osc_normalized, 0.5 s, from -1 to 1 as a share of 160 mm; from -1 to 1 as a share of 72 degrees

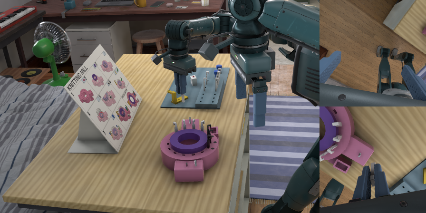R 452 -250 165, 1 0 -100, 58 -82 1, 8. L 387 331 388, 0 0 -100, 0 -100 0, 110. Base. Camera 608 1077 800, -5 -89 -46, -99 11 -10

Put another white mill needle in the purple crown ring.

[0.229, 0.409, 0.027, 0.003, 0.000, -0.489, 0.90, 0.000, 0.000, 0.000, 0.000, 0.000, 0.000, -1.00, 0.000, 0.000, 0.000]
